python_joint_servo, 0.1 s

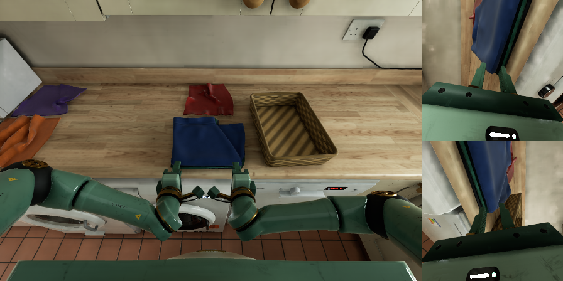R joints 40 28 -99 110 1 -105 44, 402 -86 981, 91 1 -41, 41 1 91, 29. L joints 55 29 -117 112 12 -112 62, 405 118 980, 92 0 -40, -40 0 -92, 30. Torso joints 497. Base. Head 0 52. Camera 100 0 1528, 62 0 -78, 0 -100 0
right.servo_j([0.693, 0.497, -1.727, 1.923, 0.022, -1.824, 0.763])
right.gripper.move(0.029)
left.servo_j([0.957, 0.511, -2.047, 1.956, 0.203, -1.950, 1.077])
left.gripper.move(0.030)
torso.move(0.497)
base.move(0.000, 0.000, 0.000)
head.move(0.001, 0.902)

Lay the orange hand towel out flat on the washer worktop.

right.servo_j([0.709, 0.525, -1.690, 1.996, 0.110, -1.840, 0.714])
right.gripper.move(0.035)
left.servo_j([1.008, 0.542, -2.044, 2.031, 0.285, -1.943, 1.049])
left.gripper.move(0.036)
